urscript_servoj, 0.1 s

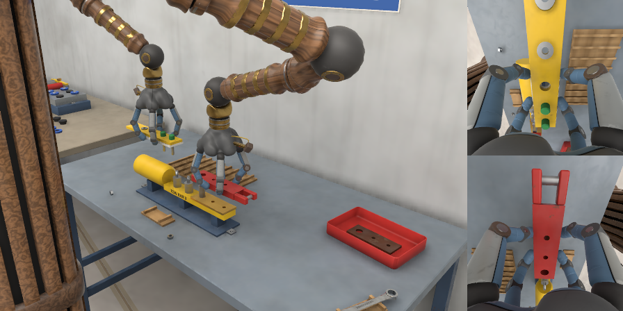R joints 34 68 -122 112 55 -72 -48, 481 -51 149, 1 0 -100, -74 67 0, 64, tips 0 -41 178, 45 6 177, 5 43 177, -40 -4 177. L joints 57 89 -131 115 68 -54 -69, 522 322 195, 0 0 -100, 71 70 0, 80, tips 0 50 178, 50 -1 178, 1 -49 178, -49 2 178. Torso joints 634. Base. Camera -339 -927 735, 65 65 -38, 71 -71 0
servoj([0.5914, 1.1903, -2.1259, 1.9579, 0.9652, -1.2483, -0.8314]) # right
rq_move(172) # right
set_thumb([0.000, -0.041, 0.178]) # right
set_index([0.045, 0.006, 0.177]) # right
set_middle([0.005, 0.043, 0.177]) # right
set_ring([-0.040, -0.004, 0.177]) # right
servoj([1.0015, 1.5512, -2.2907, 2.0158, 1.1855, -0.9459, -1.2118]) # left
rq_move(151) # left
set_thumb([0.000, 0.050, 0.178]) # left
set_index([0.050, -0.001, 0.178]) # left
set_middle([0.001, -0.049, 0.178]) # left
set_ring([-0.049, 0.002, 0.178]) # left
set_torso([0.634])
set_base([0.000, 0.000, 0.0000])

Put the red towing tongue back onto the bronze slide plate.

servoj([0.5935, 1.1920, -2.1290, 1.9804, 0.9621, -1.2587, -0.8142]) # right
rq_move(192) # right
set_thumb([0.002, -0.017, 0.167]) # right
set_index([0.015, -0.018, 0.163]) # right
set_middle([-0.017, 0.011, 0.160]) # right
set_ring([-0.014, 0.018, 0.163]) # right
servoj([0.9999, 1.5575, -2.2874, 2.0240, 1.1846, -0.9538, -1.2038]) # left
rq_move(171) # left
set_thumb([0.000, 0.037, 0.174]) # left
set_index([0.031, 0.011, 0.171]) # left
set_middle([-0.010, -0.032, 0.172]) # left
set_ring([-0.032, -0.010, 0.172]) # left
